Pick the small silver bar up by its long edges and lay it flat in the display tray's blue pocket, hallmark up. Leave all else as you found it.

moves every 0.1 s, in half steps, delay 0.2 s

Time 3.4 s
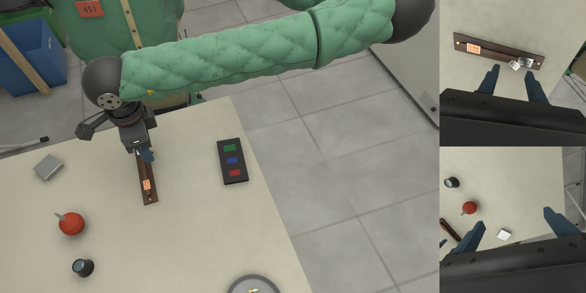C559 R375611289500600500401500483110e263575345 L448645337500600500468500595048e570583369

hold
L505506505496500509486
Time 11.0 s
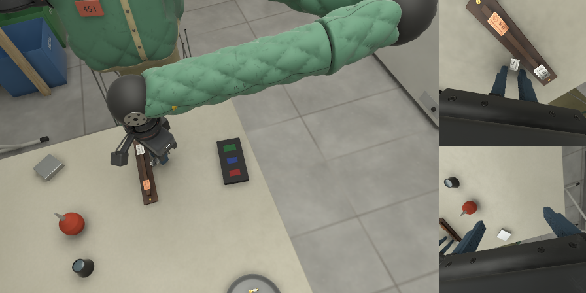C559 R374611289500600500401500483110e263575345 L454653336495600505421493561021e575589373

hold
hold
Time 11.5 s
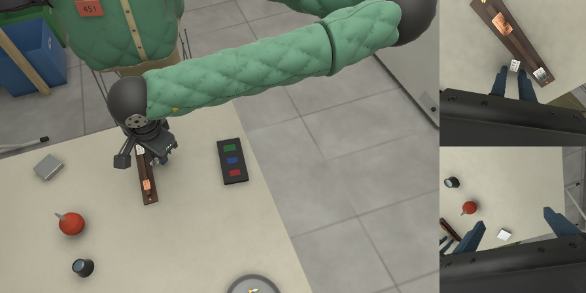C559 R374611289500600500401500483110e263575345 L453653335495600506419492558021e575589373

L500498502500500502495
hold
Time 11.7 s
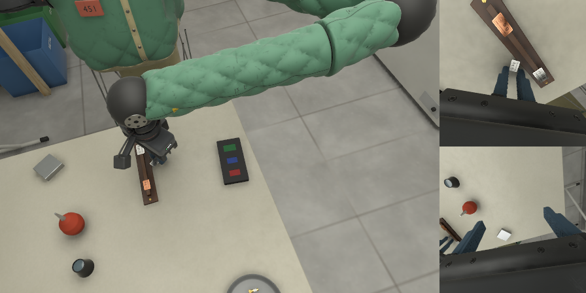C559 R374611289500600500401500483110e263575345 L453653335495600506419492558016e575589373

L502498502500500500496
hold
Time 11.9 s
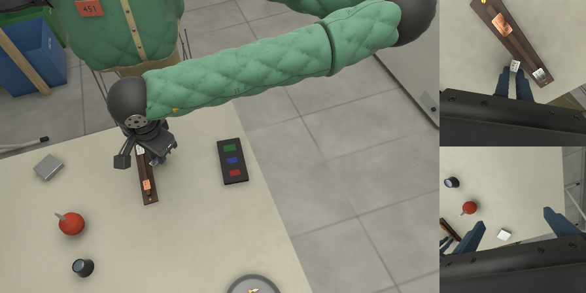C559 R374611289500600500401500483110e263575345 L453653335494600506419492558013e575590374

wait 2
L502494502e496498497
L502486502e500490500
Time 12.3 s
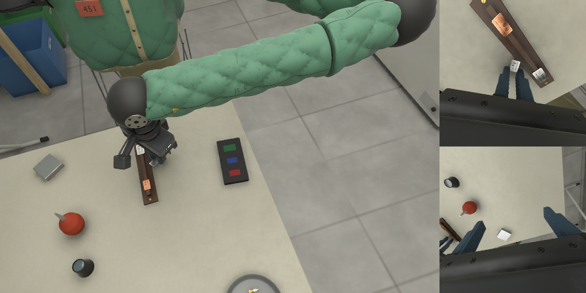C559 R374611289500600500401500483110e263575345 L453653335494600506419492558013e575590373

L502480502
L502478502
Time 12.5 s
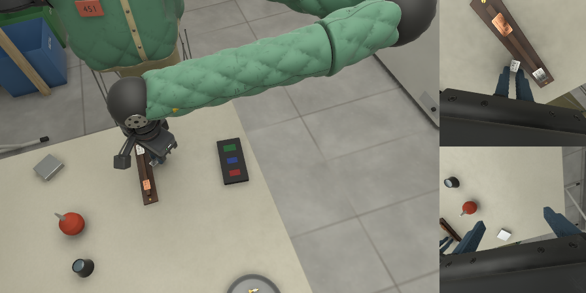C559 R375611289500600500401500483110e263575345 L453652335494600506419492558013e575588374

L502484502
hold
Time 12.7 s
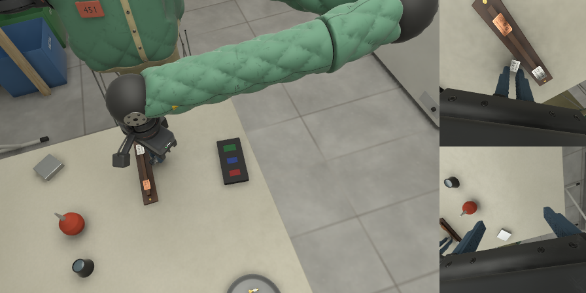C559 R374611289500600500401500483110e263575345 L453650335494600506419492558013e575587374

hold
hold
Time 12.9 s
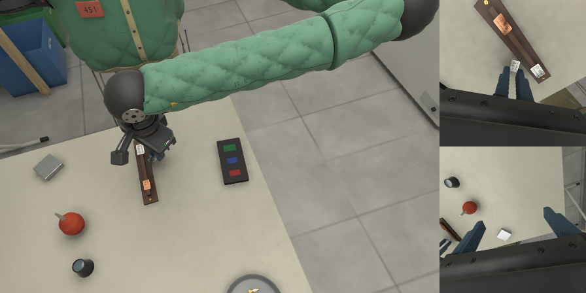C559 R374611289500600500401500483110e263575345 L453649336494600506419492558013e575587374

L512490500501510494500
L527482497505522487500
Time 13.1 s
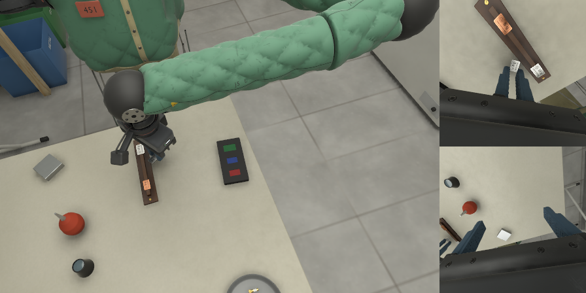C559 R374611289500600500401500483110e263575345 L453649335494600506419492558013e575587374

L544476496507530483500
L556476494508532481500
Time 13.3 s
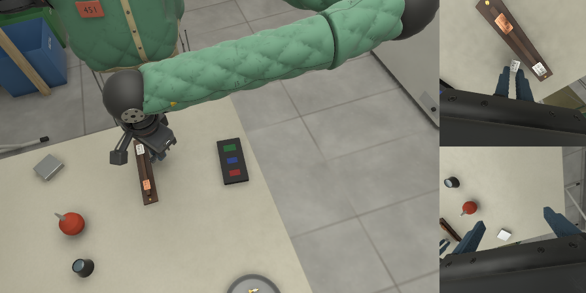C559 R375611289500600500401500483110e263575345 L456647335499600508423495564013e574585374

L562478494508532481500
L562482494508532481500
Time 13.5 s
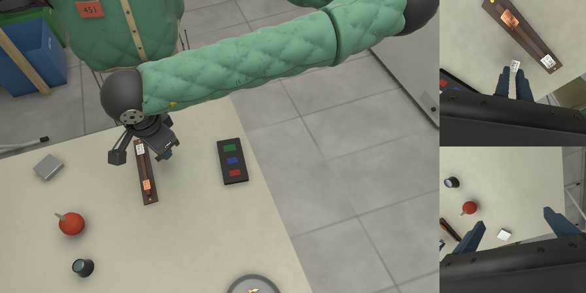C559 R374611289500600500401500483110e263575345 L462645334507599510431497573013e575583375

L560486493508532481500e505482507
L562488494508534481500
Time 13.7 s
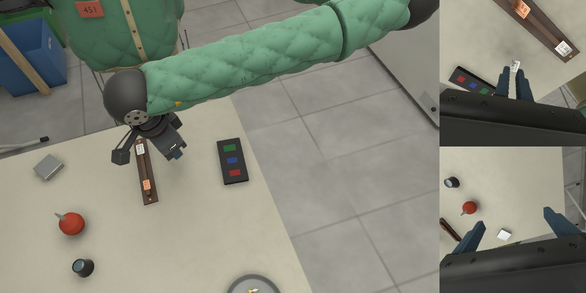C559 R375611289500600500401500483110e263575345 L469643333515598512441499581013e576581376

L564492494508534479500e504478509
L562500494508532479500e500454510
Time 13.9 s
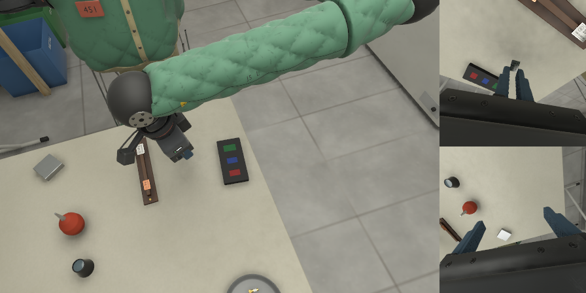C559 R374611289500600500401500483110e263575345 L475642332523596512452501588013e577579377

L554502492506532481500e489434506
L546504494506532481500e485444501
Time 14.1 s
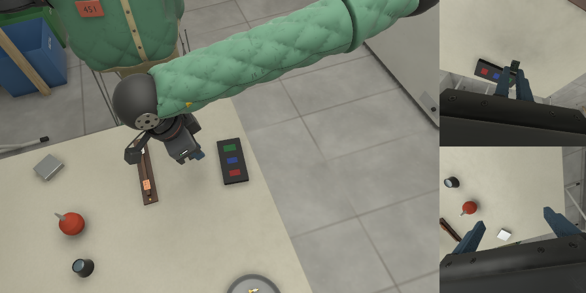C559 R375611289500600500401500483110e263575345 L482642331532594512463501593013e577574379

L531506498505526485500e483460495
L520506500504520489500e481462492
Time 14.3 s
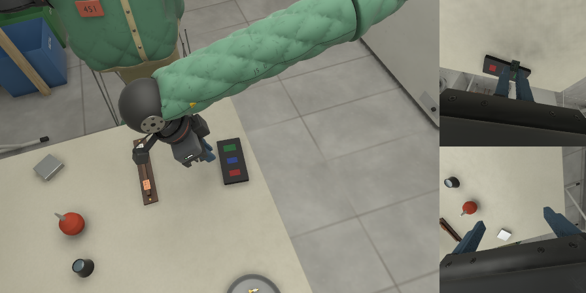C559 R375611289500600500401500483110e263575345 L487643330540591509475501597013e576567380

L510502500e487476493
L504500503
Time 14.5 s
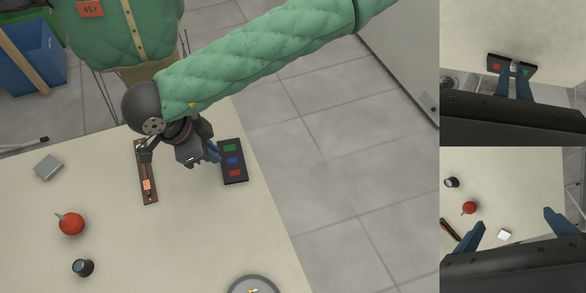C559 R375611289500600500401500483110e263575345 L489644330545589508483500598013e574562380

L502498502500500500500
hold
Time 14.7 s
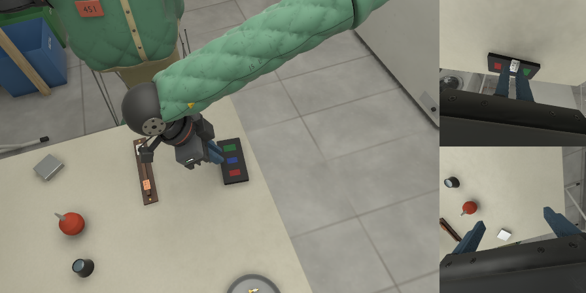C559 R375611289500600500401500483110e263575345 L490644330546589507484500599013e574561380

L504498503
L515500505
L531502508
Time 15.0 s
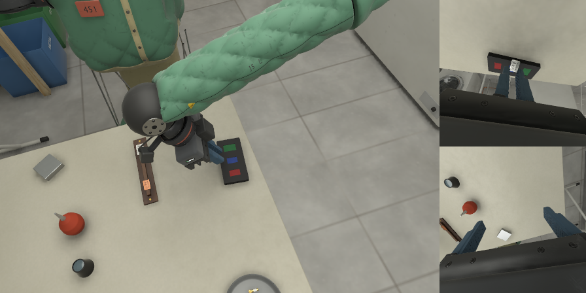C559 R375611289500600500401500483110e263575345 L490644330546589507484500599013e574561380

L541506512
L542510512498500500500
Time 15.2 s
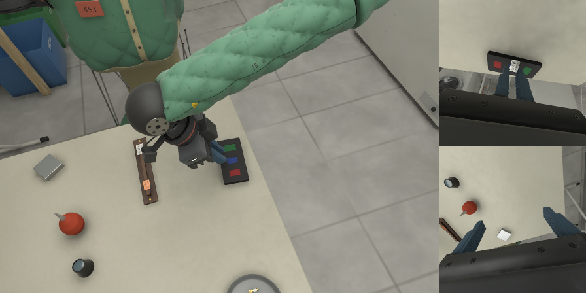C559 R374611289500600500401500483110e263575345 L493645331546589508484500599013e576562383

L533512508
L518512503
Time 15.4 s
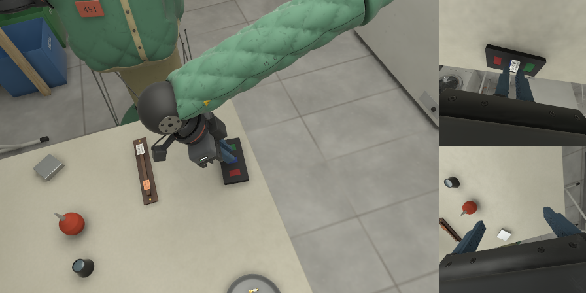C559 R375611289500600500401500483110e263575345 L498646332546589507484501599013e580563386

L506508503
L502504502
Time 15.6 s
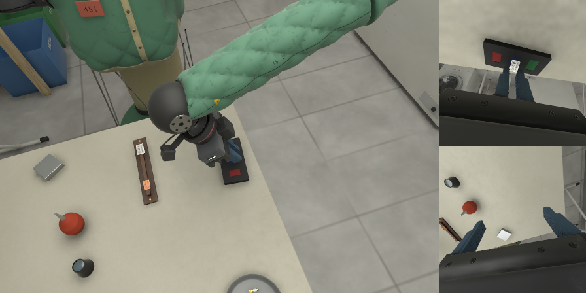C559 R375611289500600500401500483110e263575345 L500648332546589507484501599013e581565388

hold
hold
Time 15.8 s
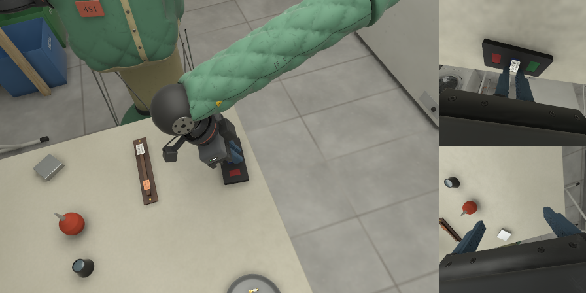C559 R375611289500600500401500483110e263575345 L500648332546589507484501599013e581565388

hold
hold
L502500502e495498493
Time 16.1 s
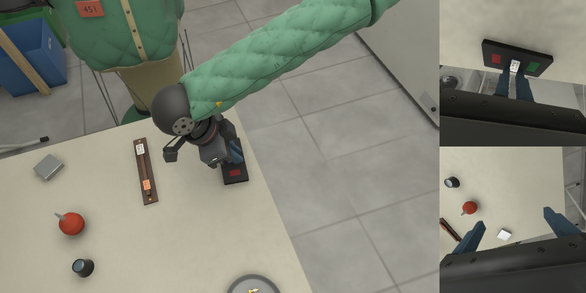C559 R375611289500600500401500483110e263575345 L500648332546589507484501599013e581565388

L500500500
L498496498
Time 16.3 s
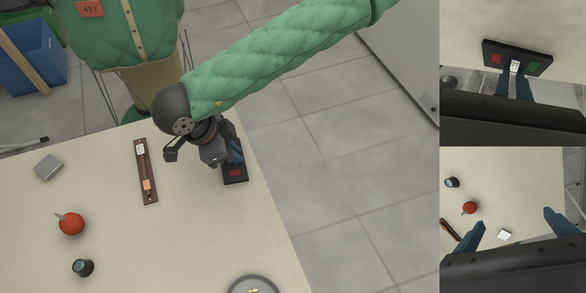C559 R375611289500600500401500483110e263575345 L500649332546589507484501599013e581565388

L498496498
L498498500
